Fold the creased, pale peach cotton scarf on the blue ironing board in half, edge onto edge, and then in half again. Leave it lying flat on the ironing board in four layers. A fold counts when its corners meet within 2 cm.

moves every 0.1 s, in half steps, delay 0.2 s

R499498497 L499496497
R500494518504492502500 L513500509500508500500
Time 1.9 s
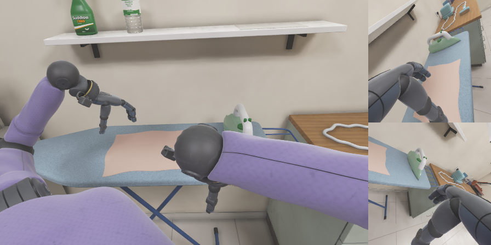C531 R521591326500600500572500570083t517489604i526592607m507592607e565544264 L447584388501600499429500430083t517511604i526408607m507408607e376590366

R501490550506478505500 L533502528502520501500
R502488571507470508500 L546504542502530501500
R502486575509468509500 L549504545501532498500
R500484574509468509500 L549504545501532498500
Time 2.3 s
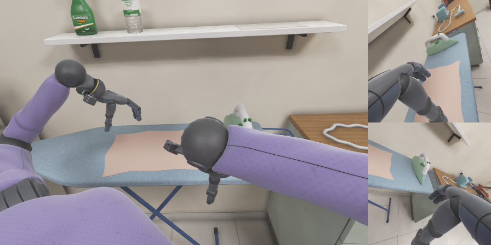C531 R522589338496600503559500580083t517489604i526592607m507592607e566547266 L455585395500600499418499442083t517511604i526408607m507408607e376584366

R500484574508468511500 L549504545503532499500
R501486577508468511500 L549502545503532499500
R503486578508468511500 L550504544501532498500
R502486571506466510500 L549504541501532498500
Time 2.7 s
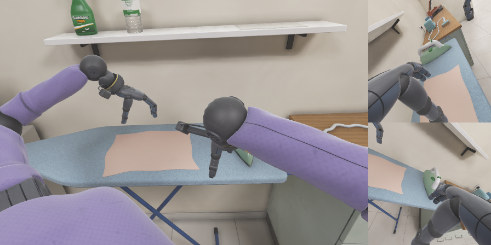C531 R522587353488599506541500591083t517489604i526592607m507592607e565553270 L464586404500600500408500460083t517511604i526408607m507408607e378564366

R502488562505466512500 L542502537502532496500
R501490550505468512500e479516523 L535500529502532496500
R501492537505468512500e482508518 L526500520501532498500
R501492521504476509500e485504515 L518498509503524499500
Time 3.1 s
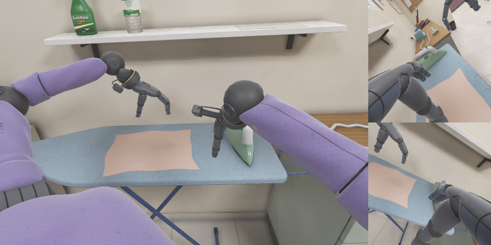C531 R522585368477597505515499599083t517489604i526592607m507592607e561558276 L473588414502600500401501486083t517511604i526408607m507408607e389553370

R501496507
hold
L497496496500500500500
hold
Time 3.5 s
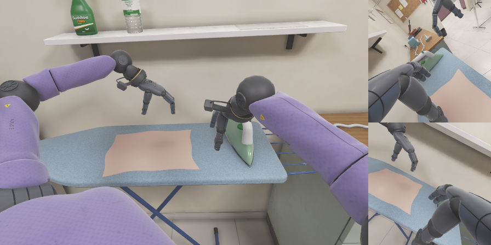C531 R522585370474596504508498600083t517489604i526592607m507592607e560559277 L475588415502600500400502493083t517511604i526408607m507408607e392552371

hold
R500498496
L498496495
L497494492
hold
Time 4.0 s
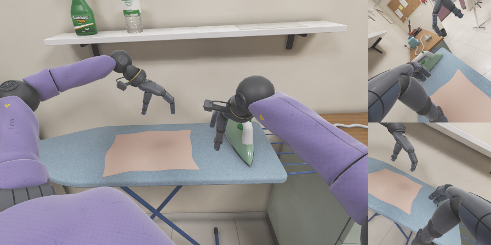C531 R522585370474596504508498600083t517489604i526592607m507592607e560559277 L475588415502600500400502493083t517511604i526408607m507408607e392552371

hold
hold
R500500496 L500498496
R501510498e501518507 L501508498e506512505
R501524498e505534512 L501524498e507530508
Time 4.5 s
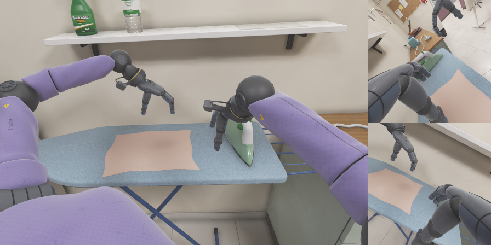C531 R522585370474597504508498600083t517489604i526592607m507592607e560559277 L475588414502600500400502493083t517511604i526408607m507408607e392552371

R501540498497498501500e511548513 L503540499e505548512
R503548499e516554513 L501548498499500502500e503556513
R502554496500500500500e519558512 L499554497e501558512
R500548496e518552509 L499548497e502554510
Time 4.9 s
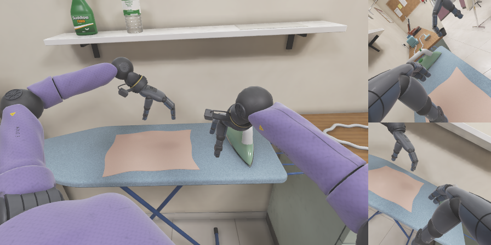C531 R523593371474596503507499600083t517489604i526592607m507592607e562568279 L475597415501600500400501493083t517511604i526408607m507408607e392561373

R500540496e515546510 L499538497e502550510
R502530496e512540511 L500530496e503544508
R499530497e512540511 L500530496e503544508
R499534497e514542512 L499536497e503548508
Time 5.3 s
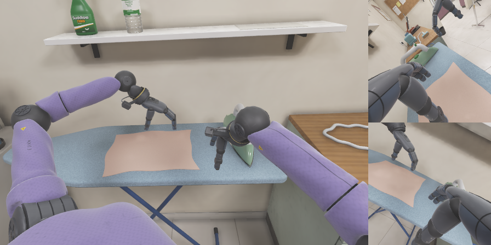C531 R523603371474596503507499600083t517489604i526592607m507592607e566578281 L475606415501600500400501493083t517511604i526408607m507408607e391573375

R500542496e516548513 L499540497e502554510
R500538496e517546511 L498536495e502552510
R498534495e514542512 L498532495e503550508
R498532495e514542512 L497532496e503552508
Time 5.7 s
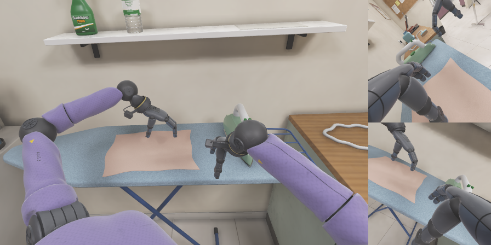C531 R523613371474596503508499600083t517489604i526592607m507592607e570587283 L475616415501600500400501493083t517511604i526408607m507408607e391584376

R498528495e513542514 L497528496e503550508
R497514494501500498500e510532512 L497514494501500498500e502538505
R497500494
L497494494
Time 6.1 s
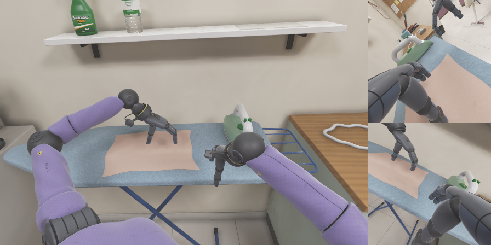C531 R522618370474597503508499600083t517489604i526592607m507592607e573594285 L475621415502600500400502493083t517511604i526408607m507408607e391596378

hold
hold
hold
hold
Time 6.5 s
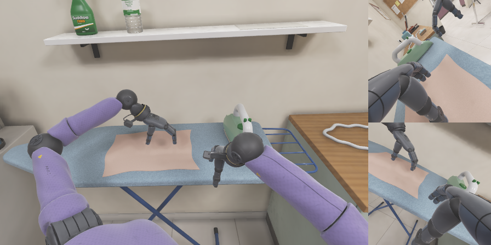C531 R522618370475597503508498600083t517489604i526592607m507592607e573594285 L475621414502600500400502493083t517511604i526408607m507408607e390596377

hold
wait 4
L492520498
L487542500
L487552500
